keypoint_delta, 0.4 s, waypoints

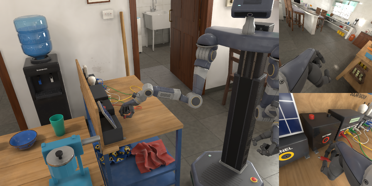R -134 786 1168, -24 90 -37, -84 0 54, 0, tips 18 35 106, 21 57 107, 7 43 71, -10 40 62, -21 39 56. L 452 664 709, -82 57 3, 3 0 100, 12, tips 17 -28 107, 18 -67 107, 6 -43 74, -10 -40 66, -22 -40 59. Base. Camera 815, -3 46 89, 100 6 0

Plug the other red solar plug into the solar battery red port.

R507459516468502526484502530t501513493i500487493m500500495r500500496l500500496 L500499501500502503501502493t500500500i500500500m500500500l501500499 B500500500
